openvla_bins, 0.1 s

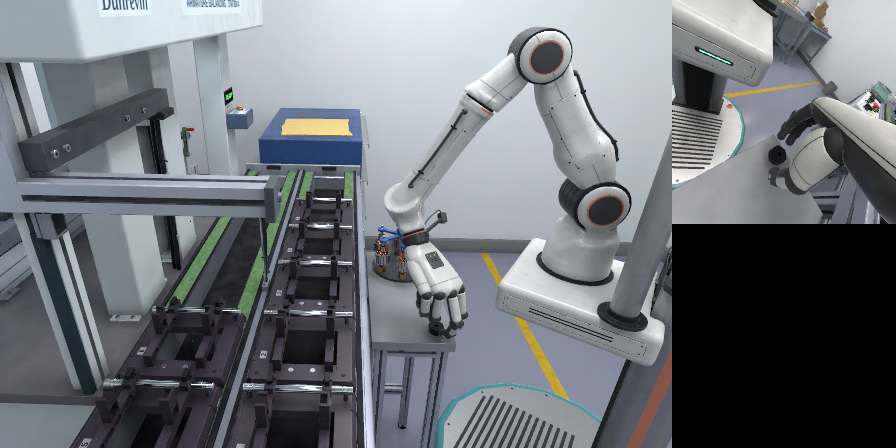R 244 231 1059, -1 90 44, 48 39 -78, 57, tips 21 28 176, 33 105 178, 9 106 178, -14 57 93, -31 55 84. Base. Camera 1494, 1 -90 -44

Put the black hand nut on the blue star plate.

128 131 130 128 128 128 67 128 131 128 128 125 128 128 124 128 128 128 128 128 128 128 128 128 128
